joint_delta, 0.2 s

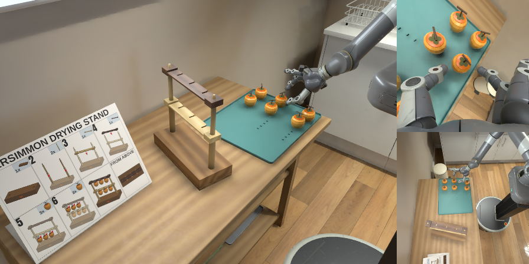R joints 67 77 32 107 -47 -18 38, 598 -198 880, 65 23 -73, 61 -73 31, 68, tips 0 -47 176, 30 122 159, 0 44 178, -30 123 158. Torso joints 976. Camera -125 995 1622, 61 -54 -58, -66 -75 1

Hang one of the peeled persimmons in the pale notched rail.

R482523495473507497497499t500500500i500503497m500500500r500502498
